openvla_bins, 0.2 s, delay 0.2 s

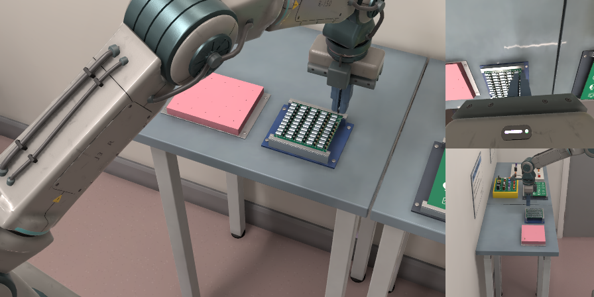R 200 -76 1092, 5 65 76, 90 29 -31, 3. Camera 1651, -5 -65 -76

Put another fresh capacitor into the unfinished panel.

128 129 129 128 128 128 0
